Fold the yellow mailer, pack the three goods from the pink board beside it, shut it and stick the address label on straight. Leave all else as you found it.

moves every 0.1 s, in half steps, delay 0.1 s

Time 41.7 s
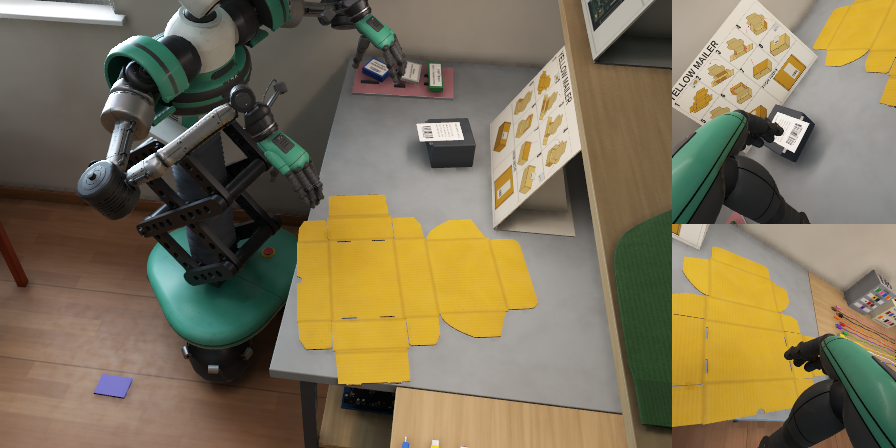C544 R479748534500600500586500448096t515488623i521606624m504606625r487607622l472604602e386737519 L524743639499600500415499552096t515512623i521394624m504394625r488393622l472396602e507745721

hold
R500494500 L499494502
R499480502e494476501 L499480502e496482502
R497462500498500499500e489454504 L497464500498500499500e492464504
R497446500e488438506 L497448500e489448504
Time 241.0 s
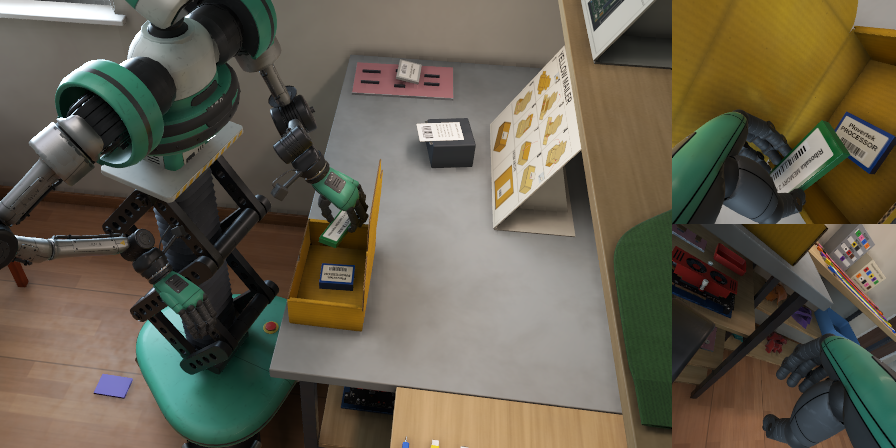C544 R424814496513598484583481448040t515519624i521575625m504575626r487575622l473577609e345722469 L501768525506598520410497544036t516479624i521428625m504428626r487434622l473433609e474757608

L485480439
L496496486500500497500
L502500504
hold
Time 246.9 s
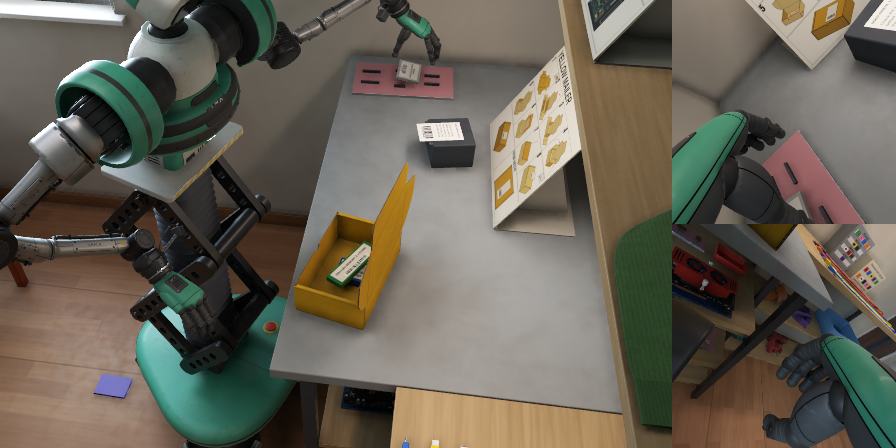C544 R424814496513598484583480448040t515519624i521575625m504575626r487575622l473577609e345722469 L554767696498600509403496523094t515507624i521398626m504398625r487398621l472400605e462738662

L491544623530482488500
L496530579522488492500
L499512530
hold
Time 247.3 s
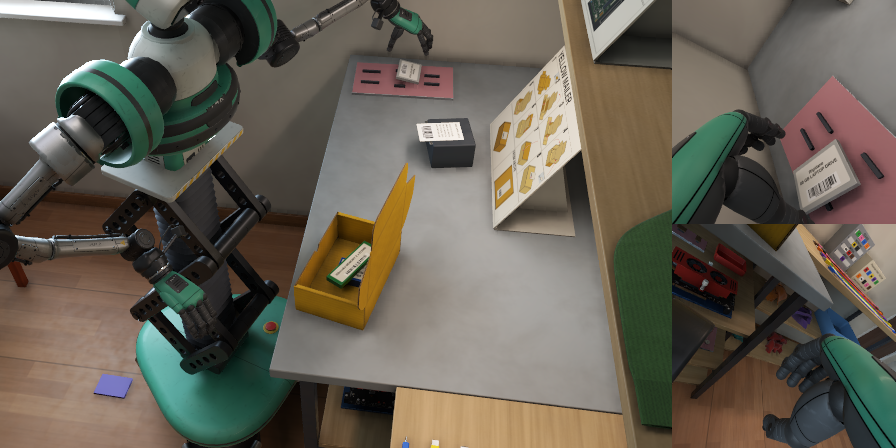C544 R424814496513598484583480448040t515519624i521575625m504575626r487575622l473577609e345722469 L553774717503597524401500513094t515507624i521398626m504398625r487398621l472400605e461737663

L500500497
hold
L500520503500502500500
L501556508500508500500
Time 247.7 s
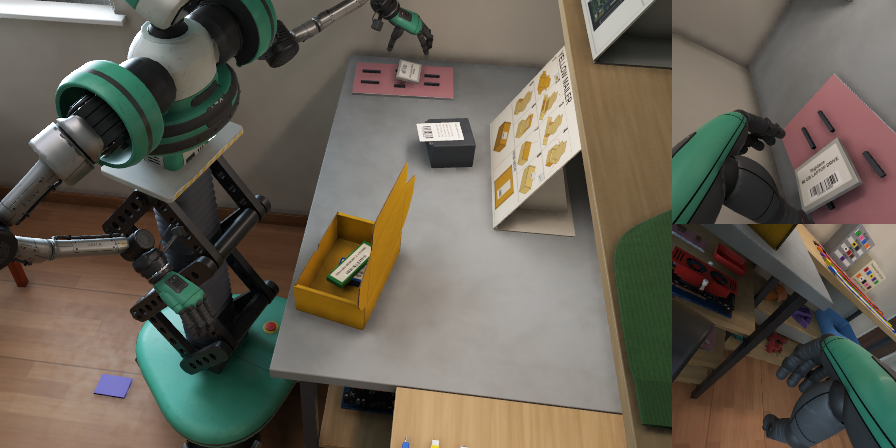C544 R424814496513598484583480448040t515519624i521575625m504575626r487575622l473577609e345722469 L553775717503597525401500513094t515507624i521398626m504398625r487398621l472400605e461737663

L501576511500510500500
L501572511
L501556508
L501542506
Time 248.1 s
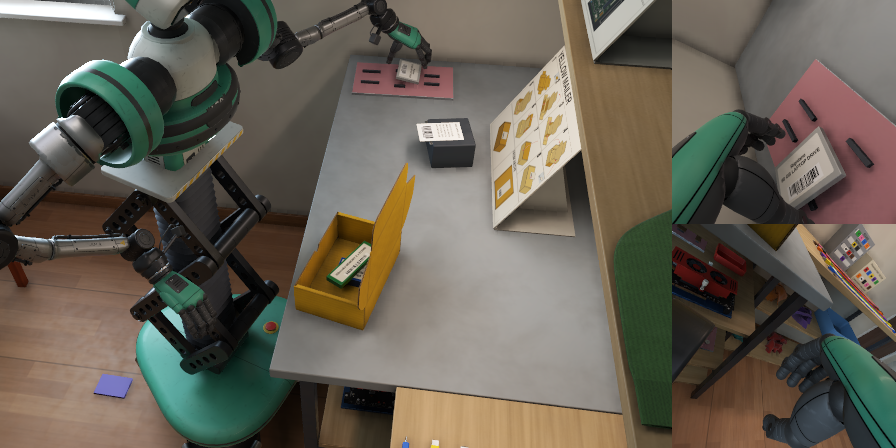C544 R424814496513598484583480448040t515519624i521575625m504575626r487575622l473577609e345722469 L553788719504597525402500517094t515507624i521398626m504398625r487398621l472400605e463738662

L500526503
L502512501
hold
L500500500
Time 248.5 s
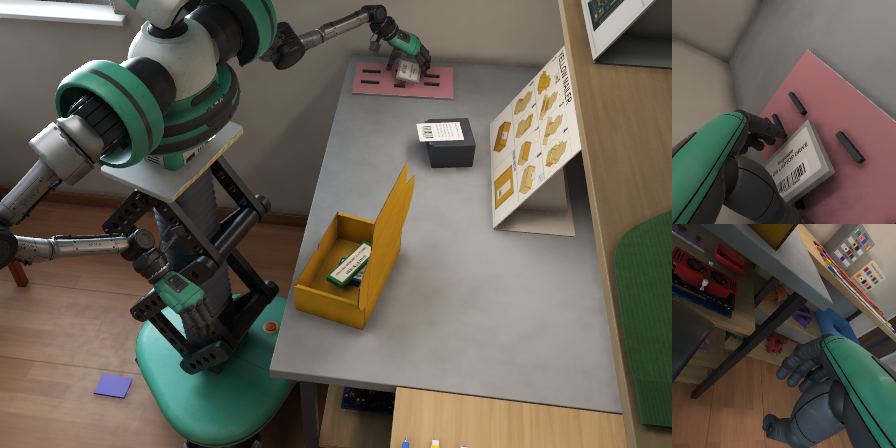C544 R424814496513598484583480448040t515519624i521575625m504575626r487575622l473577609e345722469 L553793720505597525402500517094t515507624i521399626m504398625r487398621l472400605e465738661

hold
Lt500497500i500502500m500503500r500503500l500503501
Lt500492500i500508500m500508500r500509500l500507503
Lt500488500i500512500m500512500r500512500l500511504
Lt500489500i500511500m500512500r500512500l500513502
Lt500489500i500511500m500512500r500512500l499504500
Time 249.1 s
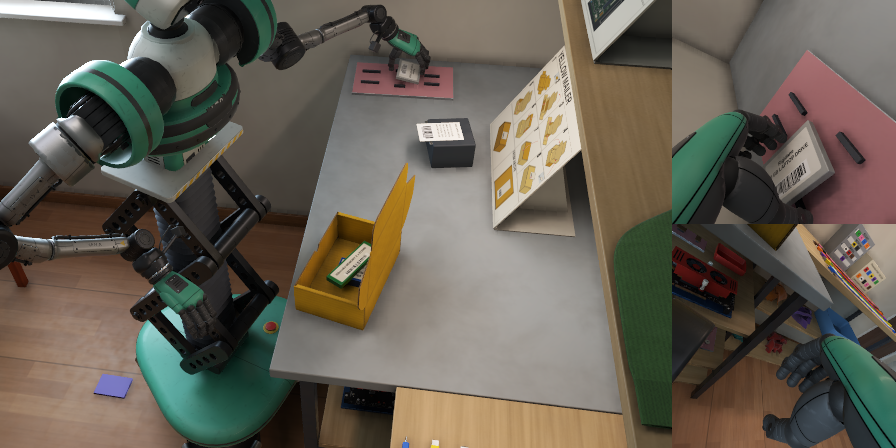C544 R424814496513598484583480448040t515519624i521575625m504575626r487575622l473577609e345722469 L553793720505597525402500517074t515497625i521408626m504408625r487409621l473412610e465738661

Lt500499500i500499500m500499500r500504500l499498499
Lt500497500i499500500m500497500
Lt500496500i500501500m500497500
L500494500t500492500i500505500m500503500r500501500l500502500
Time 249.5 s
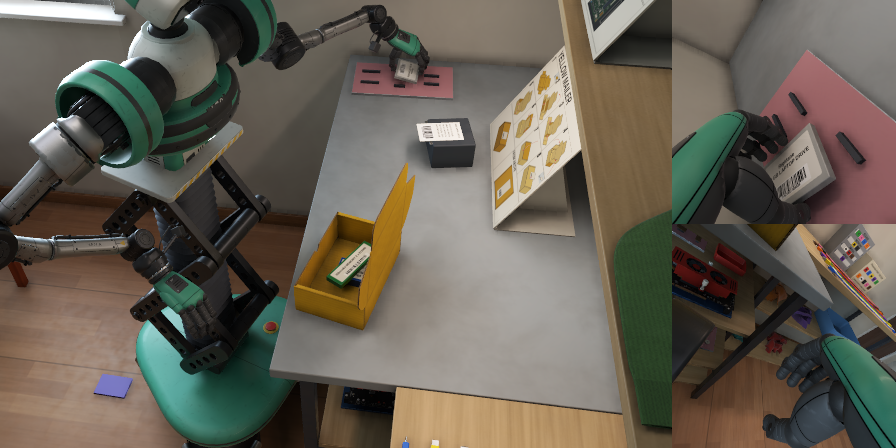C544 R424814496513598484583480448040t515519624i521575625m504575626r487574622l473577609e345722469 L553793720505597525402500517067t515493625i521410626m504411625r487415621l472412609e465738661

L500470500r500502500
L500440497t500493500i500505500m500503500r500503500l500503500
L499412489t500493500i500505500m500504500r500504500l500504500
L497404472499504502500t500493499i500506499m500505499
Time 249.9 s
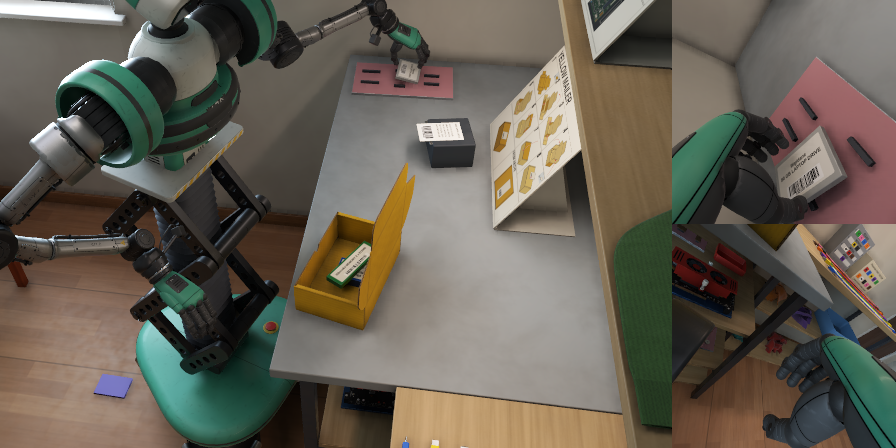C544 R424814496513598484583481448040t515519624i521575625m504575626r487574622l473577609e345722469 L553786720505597525402500517055t515485625i521416626m504415626r487417621l472415609e464738662

L496434453499512504500t500501500i500503500m500504500
L496474463t500504500i500502500m500503500
L498500483497506503500
hold
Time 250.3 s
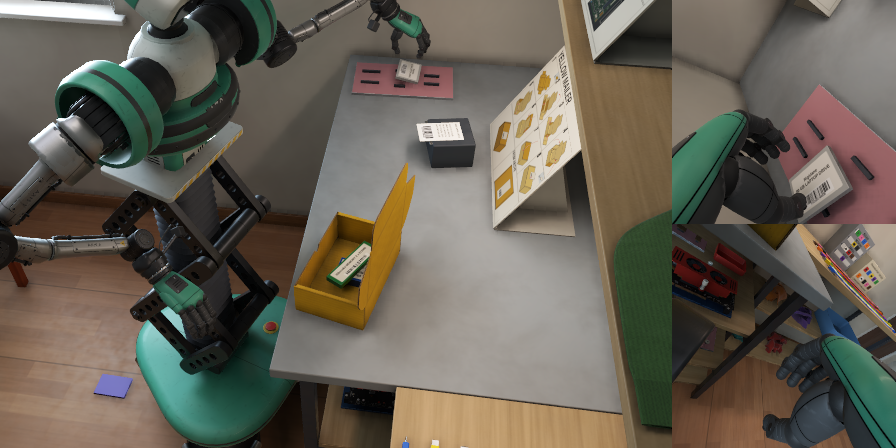C544 R424814495513598484583481448040t515519624i521575625m504575626r487575622l473577609e345722469 L552774713504597525403498523049t515484624i521420625m504420625r487420622l472418609e460738663

hold
L502510510500500503500t500504500i500496500m500496500r500496500l500496500
L506520518499498504500t500510500i500490500m500491500r500491500l500491500
L507526523498498506500t500515500i500486500m500486500r500486500l500488498
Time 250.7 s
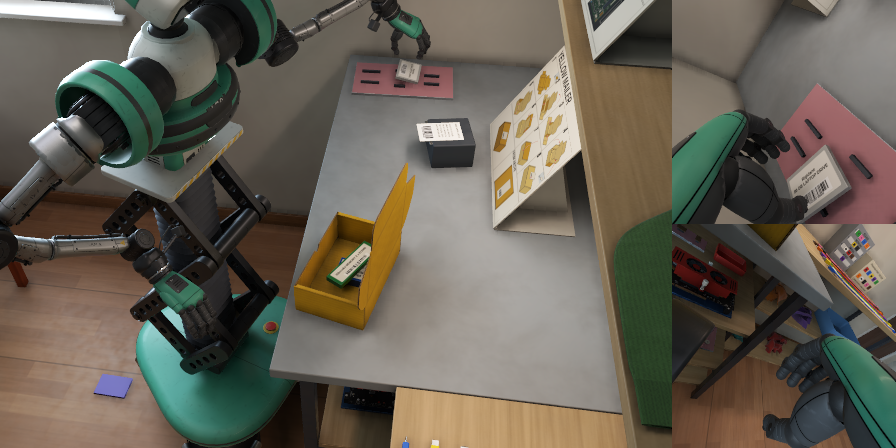C544 R424814496513598484583480448040t515519624i521575625m504575626r487574622l473577609e345722469 L552776714503597524403497523054t515487624i521418625m504418625r487417622l472416609e460737663

L507526523498498506500t500515500i500485500m500486500r500487500l500489496
L507526523499498507500m500490500r500490500l500492497
L508526522498498506500i500496500r500495500
L508526522498498506500
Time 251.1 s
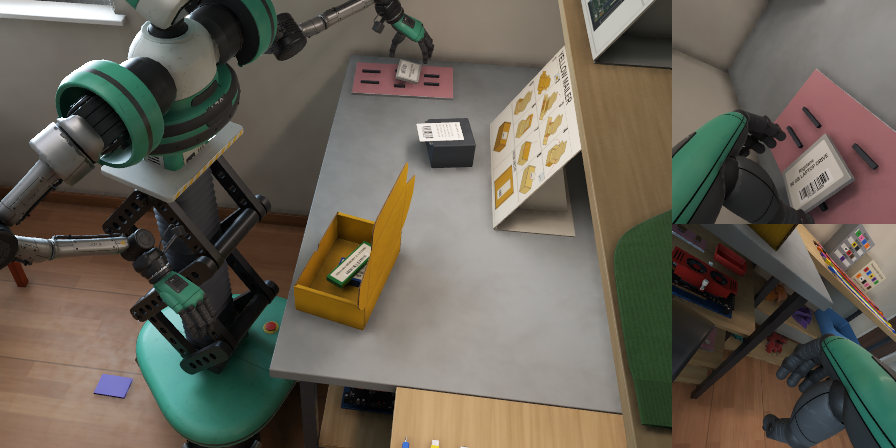C544 R424814496513598484583480448040t515519624i521575625m504575626r487575622l473577609e345722469 L554782719498597523403493522087t515504625i521402625m504402625r487402622l472404606e466733665

L510526523498498506500
L508526525499498507500
L505524522499498507500
L504516514
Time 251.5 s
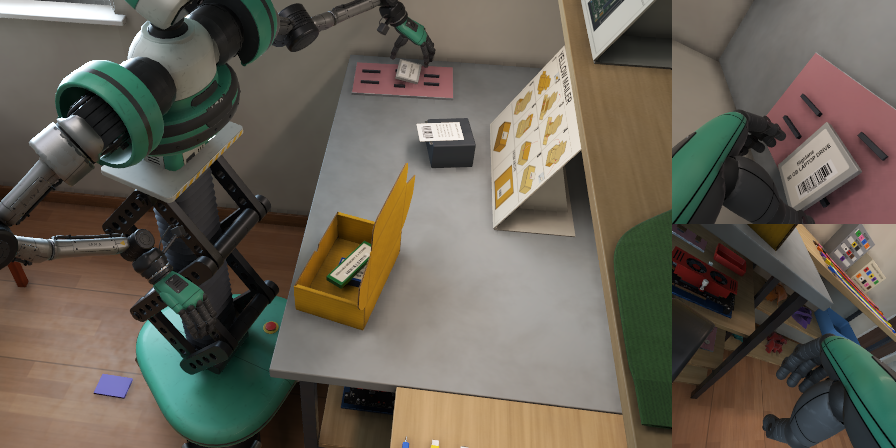C544 R424814496513598484583480448040t515519624i521575625m504575626r487575622l473577609e345722469 L555787723493598521403488521088t515504624i521402626m504402625r487401622l472402606e474728666

hold
L500500500
hold
hold
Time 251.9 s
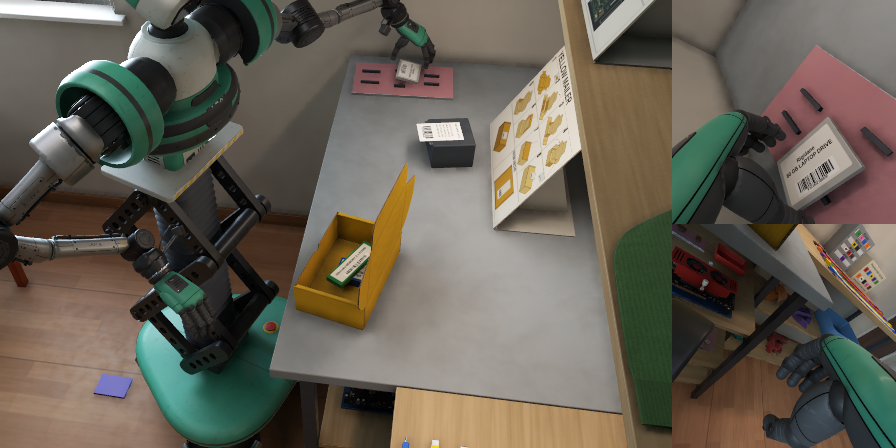C544 R424814496513598484583480448040t515519624i521575625m504575626r487575622l473577609e345722469 L556788724492597521403487520088t515504624i521402626m504402625r487401622l472402606e478725666

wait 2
L498498496 B499502500
L498498490 B499504500
L497500485 B498507500
L498502480 B497510500
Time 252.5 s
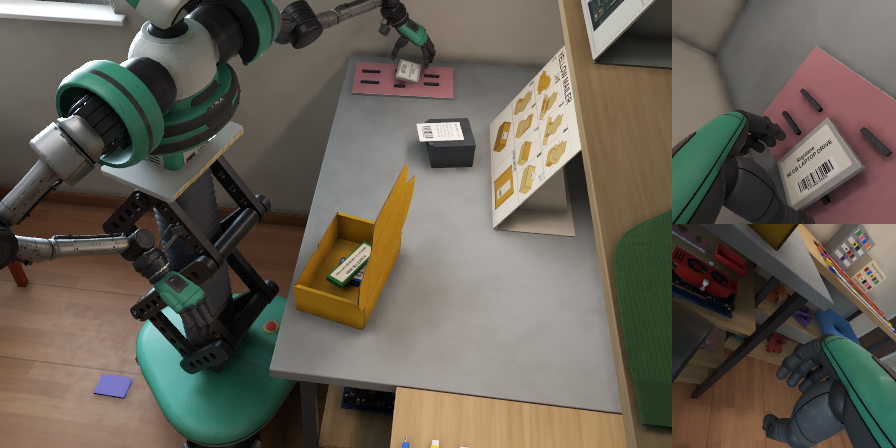C544 R424814496513598484583481448040t515519624i521575625m504575626r487575622l473577609e345722470 L556788724492597521403487520088t515504624i521402626m504402625r487401622l472402606e476726666

L499502476 B495513500
L496502473 B495514500
L497502472 B495514500
L495498471 B495514500
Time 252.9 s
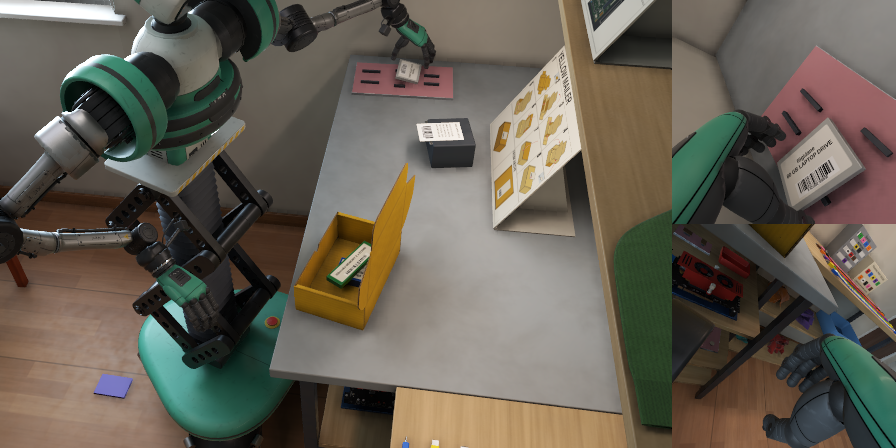C544 R425814501513598484583481448040t515519624i521575625m504575626r487574622l473577609e346722475 L556788724492597521403487520088t515504624i521402626m504402625r487401622l472402606e472731670

L497498472 B496513500
L496500479 B496511500
L500500484 B497508500
L499498489 B498505499
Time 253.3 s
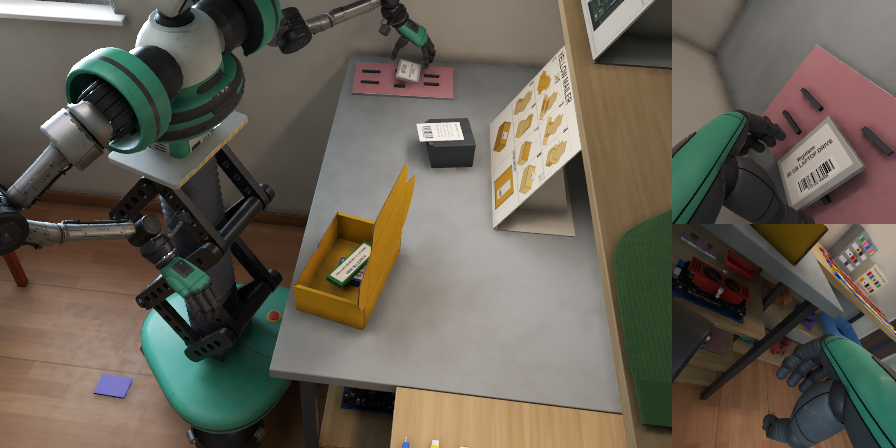C544 R425813507513598484583480448040t515519624i521575625m504575626r487575622l473577609e347722480 L556788725492597521403487520088t515504624i521402626m504402625r487401622l472402606e469734674

hold
hold
hold
hold
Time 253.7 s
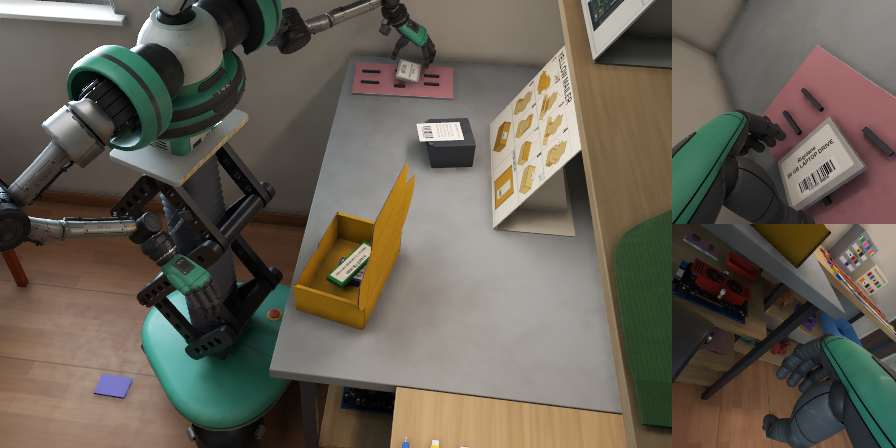C544 R425814508513598484583480448040t515519624i521575625m504575626r487575622l473577609e346722482 L556788724492597521403487520088t515504624i521402626m504402625r487401622l472402606e469735675

hold
hold
L499502502493500499500
L497506503486498499500
